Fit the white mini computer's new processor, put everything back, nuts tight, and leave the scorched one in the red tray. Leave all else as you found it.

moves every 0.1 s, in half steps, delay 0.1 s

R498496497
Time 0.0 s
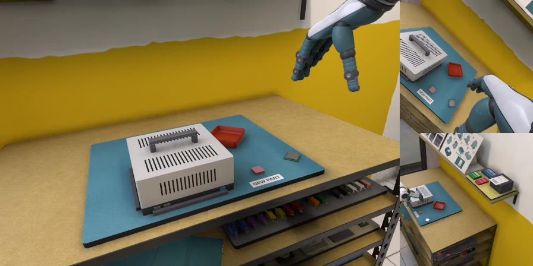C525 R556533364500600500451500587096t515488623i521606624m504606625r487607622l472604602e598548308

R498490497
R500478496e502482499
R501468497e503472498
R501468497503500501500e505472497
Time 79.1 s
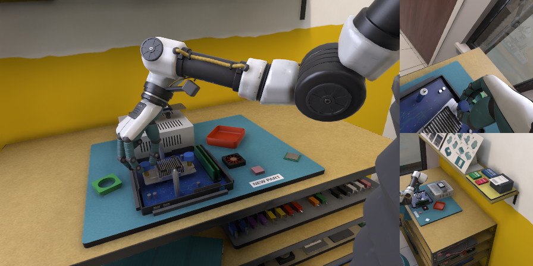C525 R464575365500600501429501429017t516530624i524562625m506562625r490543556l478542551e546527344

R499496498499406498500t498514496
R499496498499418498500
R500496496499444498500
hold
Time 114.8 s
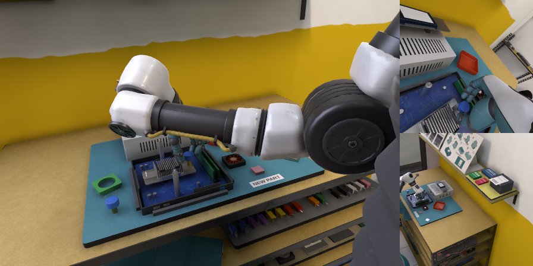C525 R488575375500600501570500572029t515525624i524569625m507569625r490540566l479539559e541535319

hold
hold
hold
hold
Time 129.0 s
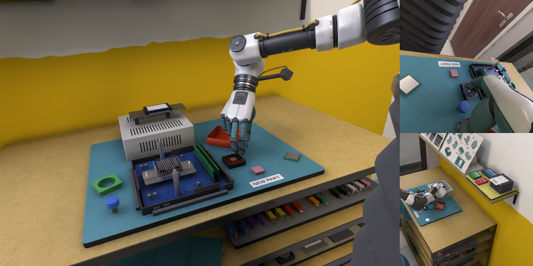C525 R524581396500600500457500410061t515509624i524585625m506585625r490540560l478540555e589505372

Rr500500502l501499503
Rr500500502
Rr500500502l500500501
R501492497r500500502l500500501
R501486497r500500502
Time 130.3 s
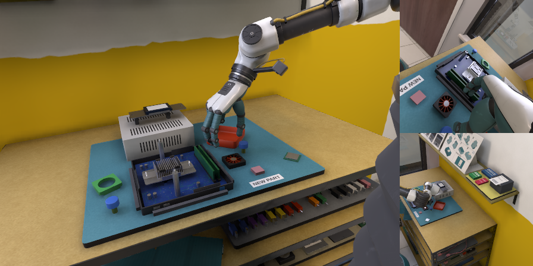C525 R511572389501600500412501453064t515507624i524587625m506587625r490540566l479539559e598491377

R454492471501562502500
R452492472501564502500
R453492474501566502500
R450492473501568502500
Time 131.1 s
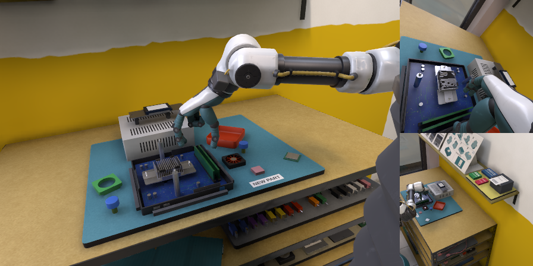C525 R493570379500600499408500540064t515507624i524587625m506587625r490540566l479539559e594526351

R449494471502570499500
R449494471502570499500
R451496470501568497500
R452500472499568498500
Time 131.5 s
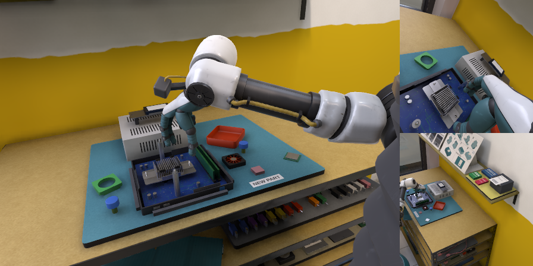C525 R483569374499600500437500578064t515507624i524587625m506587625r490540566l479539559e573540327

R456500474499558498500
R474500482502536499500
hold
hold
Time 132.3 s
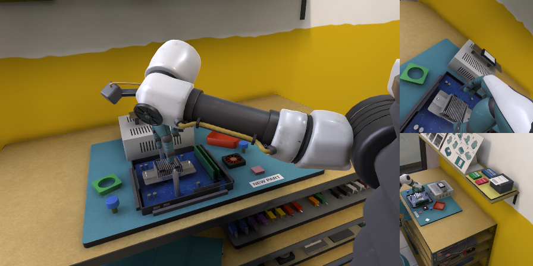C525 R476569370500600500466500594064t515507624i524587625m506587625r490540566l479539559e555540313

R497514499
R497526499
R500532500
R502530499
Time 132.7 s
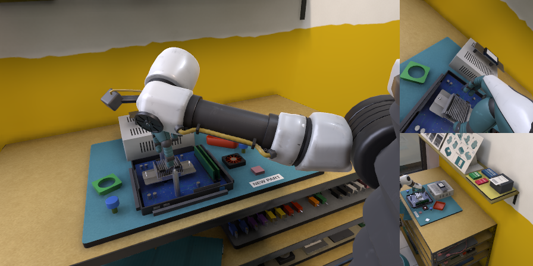C525 R475573370500600500466500594064t515507624i524587625m506587625r490540566l479539559e555540313

R501526497
R499518498
R499508498
hold
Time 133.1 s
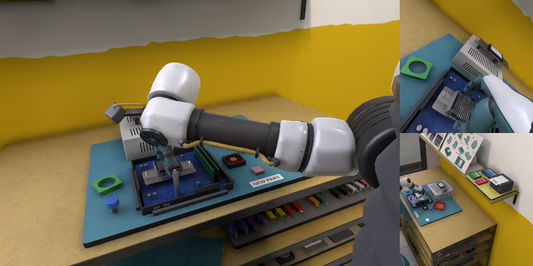C525 R475578370500600500466500594064t515507624i524587625m506587625r490540566l479539559e556541313

hold
Rt500504500i500498500m500498500
Rt500506500i500495500m500495500
Rt500506500m500495500
Rt500505500i500495500m500495500
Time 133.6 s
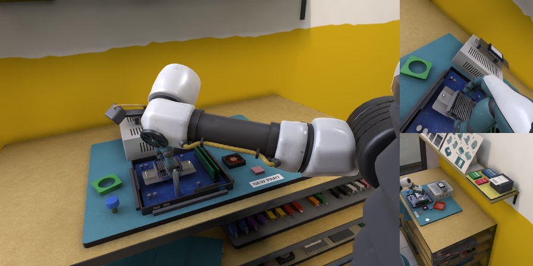C525 R475579370500600500466500594057t515512624i524583625m506583625r490540566l479539559e556541313

Rt500504500i500495500m500495500
Rt500499500i500495500m500495500
Ri500495500m500495500
Ri500495500m500495500
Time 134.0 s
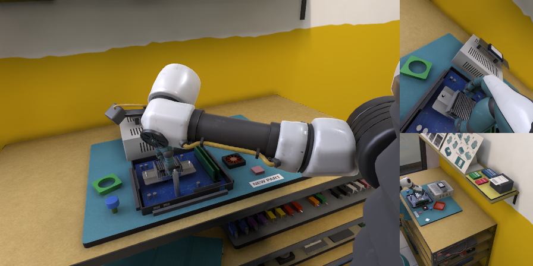C525 R476578370500600500466500594049t515513624i524577625m506577626r490540566l479539559e556541313

Ri500495500m500494500
Ri499500500m500498500
Rt500508500i499498500m500498499
Rt501515499i499495499m500496498r500500497l500500498
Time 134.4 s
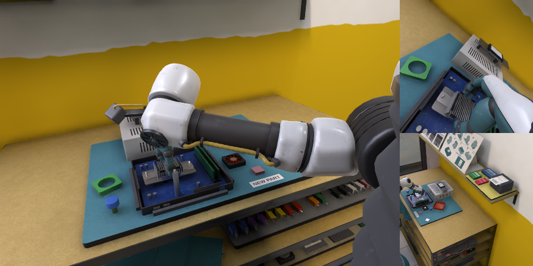C525 R475578371500600500466500594048t515511624i524575626m506574626r490540566l479539559e556541313

Rt501520497i500491498m500492497l501500497
Rr500500497
Rt501519497i499490498m500490497r500500497l501501498
Rr500500497l501500498
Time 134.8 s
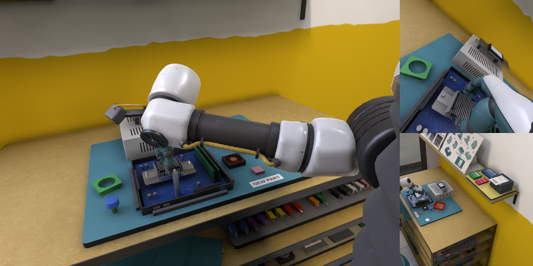C525 R476579370500600500466500594045t515514624i524574625m507574625r490540563l479539556e556541313

Rr500500497l500500498
hold
R501494497r500501497l500500498
R501486497
R501476497l500501498
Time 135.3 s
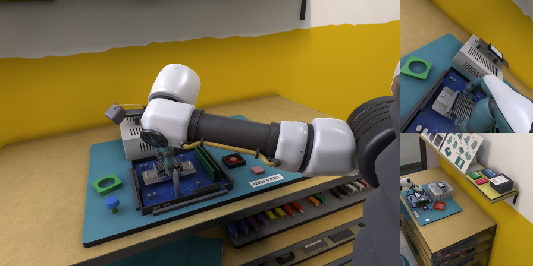C525 R475578370500600500466500594045t515514624i524574625m507574625r490540559l479540554e556541313

R499470498m499491498r499501498
R502466503
R508454518500498500500
R516444537500496500500r500502499l500501499
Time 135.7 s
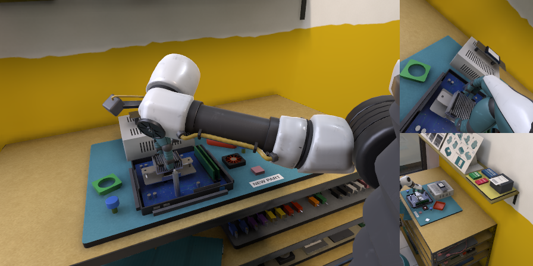C525 R476574371500600500466500594045t515514624i523574625m506574625r490542557l478541552e555540313

R525440557500492500500
R530446570500490500500
R533458580499490498500
R535468583500490500500
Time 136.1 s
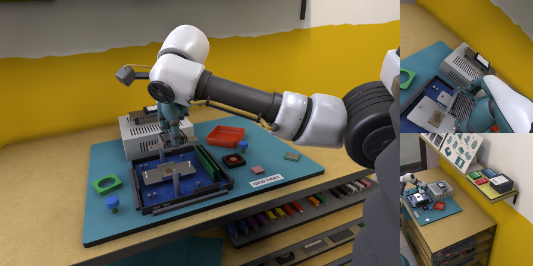C525 R480564381500600500461500592045t515514624i523574625m506574625r490543556l478542551e559539326

R537474587500488500500
R537476587500488500500
R538478589500490500500
R537480587500490500500
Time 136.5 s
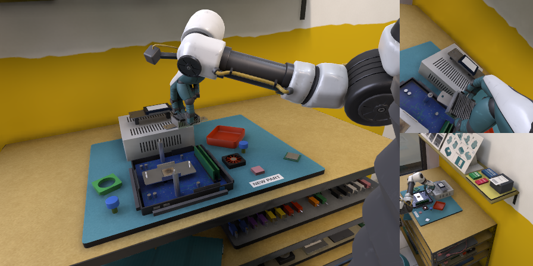C525 R487559399501600500454501589045t515514624i523574625m506574625r490543556l478542551e570531347

R537480587500488500500
R536480588501488502500
R537480590503490501500
R536488585502490499500
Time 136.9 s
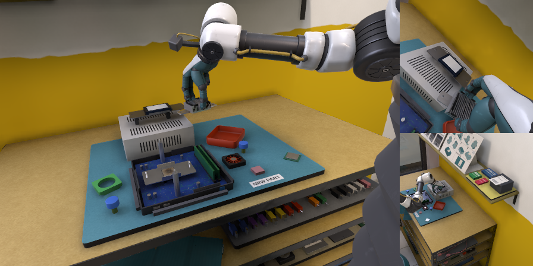C525 R495556417500600499448501585045t515514624i523574625m506574625r490543556l478542551e581517364

R533506578500490500500
R530530570500490500500
R524552560501492502500
R524566555503494501500
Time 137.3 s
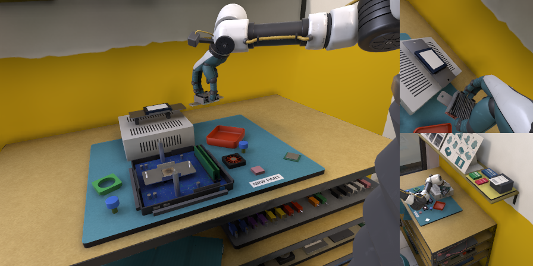C525 R501557433501600499442501581045t515514624i523574625m506574625r490543556l478542551e585508371

R522576552502494499500
R520576548502494499500
R516574541500494500500
R514564529
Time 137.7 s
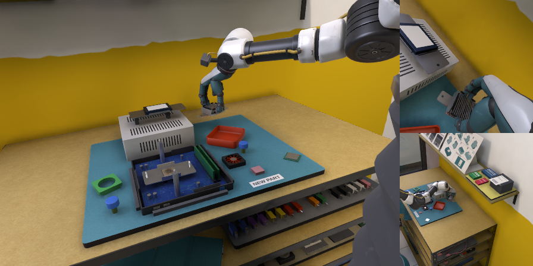C525 R506572444501600500438501579045t515514624i523574625m506574625r490543556l478542551e578513368

R507542512
R503522501
R500510496
R500508496
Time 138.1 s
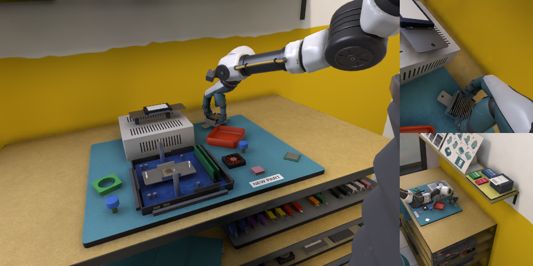C525 R508582449501600499437501578045t515514624i523574625m506574625r490543556l478542551e570515367

hold
hold
hold
hold
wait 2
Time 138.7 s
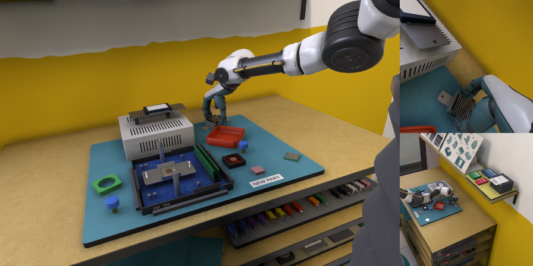C525 R508584449501600500437501578045t515514624i523574625m506574625r490543556l478542551e569515366

R503494496
hold
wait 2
Rt500512499i500493499m500494499
Rt500503500i500498500m500499500
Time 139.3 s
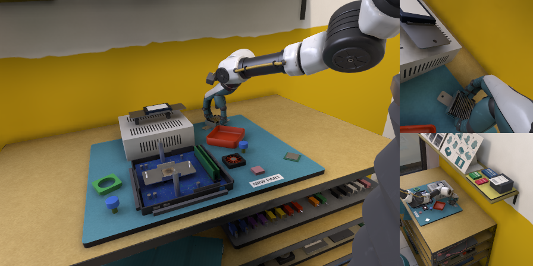C525 R508584448501600500437501578045t515514624i523574625m506574625r490543556l478542551e569515366

R500492496t500499500i500502500m500501500
Rt500497500i500504500m500504500
R501488497t500494500i500508500m500509500r500499501l500500501
R500484496t500489500i500513500m500513500r500498504l500498504
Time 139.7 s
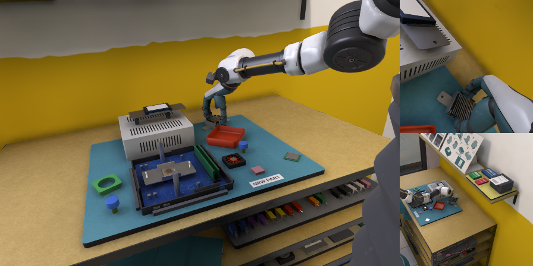C525 R508583448501600500437501578051t515511624i524577625m506577626r490543556l478542551e569515366

R499464489t500494500i500510500l500499503
R495446480t500498500i500505500m500505500r500499506l501498505
R484430456500504500500l501500503
R473430428500508500500t500501500r500500504l500501503
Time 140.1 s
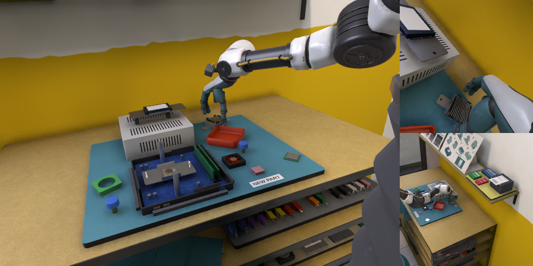C525 R507576446501600500437500578069t515504624i524588626m506589626r490541562l478540556e574514367

R466430411500510500500r500500502l500500502
R464430408500512500500r500500502
R463432406500512500500
R463440406498512501500r500499501l501500501
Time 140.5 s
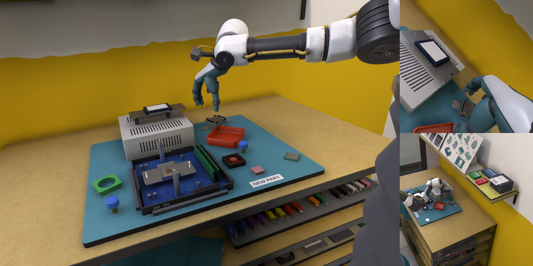C525 R500562430500600501443500582069t515505624i524588626m506589626r490541565l478540558e584513368

R461462403498512501500r500499501l501500501
R458482397498512501500
R456504394499512498500
R455514392499512498500
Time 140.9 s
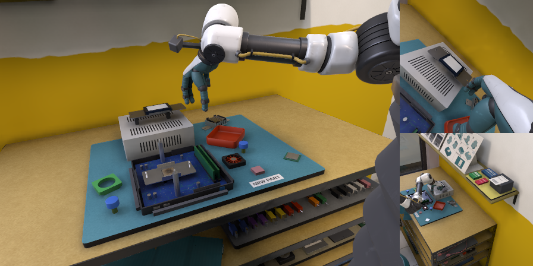C525 R493556410499600500450500587069t515505624i524588626m506589626r490540566l479540559e581520361

R454520390499512498500
R456520389500514500500
R456520394500512500500
R459526395500512500500
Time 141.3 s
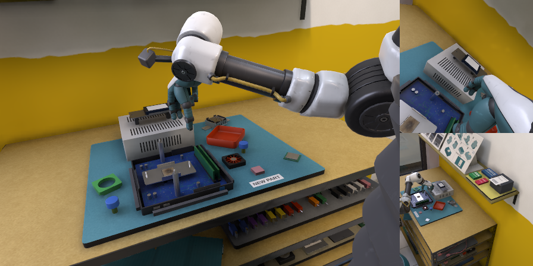C525 R484560389500600500458500591069t515505624i524588626m506589626r490540566l479540559e567535339

R461542403500512500500
R467552413500510500500
R479540446500506500500
hold
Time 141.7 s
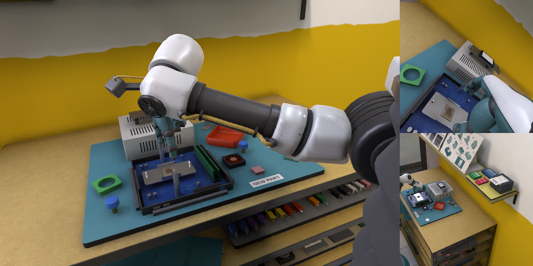C525 R476569371500600500465500594069t515505624i524588626m506589626r490540566l479540559e556540316

R501500497
hold
hold
hold
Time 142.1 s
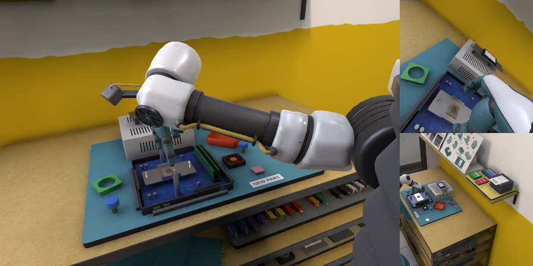C525 R476570370500600500466500594069t515505624i524588626m506589626r490540566l479540559e555540313

R501512497
R499528498
R501538497
R501536497
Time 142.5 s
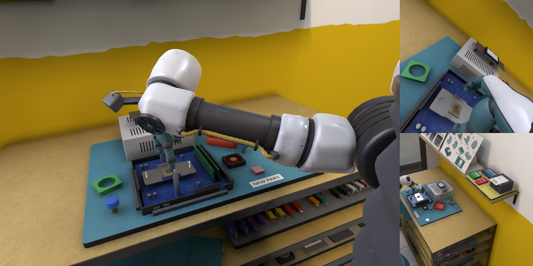C525 R476574370500600500466500594069t515505624i524588626m506589626r490540566l479540559e556541313

R501530497
R499524498
hold
hold
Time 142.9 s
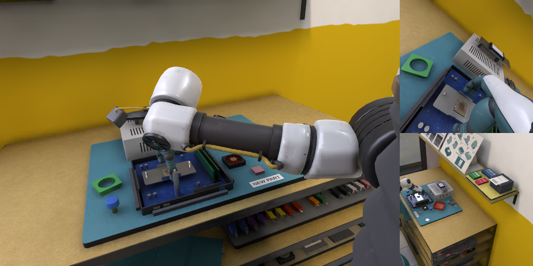C525 R476580370500600500466500594069t515505624i524588626m506589626r490540566l479540559e557541312

R501498497
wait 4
R500498500
hold
hold
R499496498
hold
hold
